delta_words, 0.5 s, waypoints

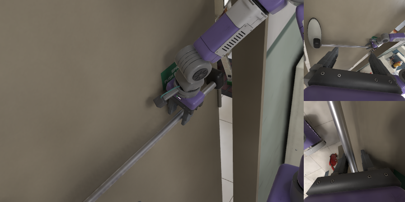R -34 811 839, -23 95 22, -69 -32 65, 40. L -142 599 364, -24 31 92, 89 -31 33, 94. Camera 1868, -9 66 74, 99 14 0

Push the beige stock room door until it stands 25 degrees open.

R left 30 down 1 away 23 cw 8 tipleft 1 open 15 L left 3 down 1 away 2 tipaway 0
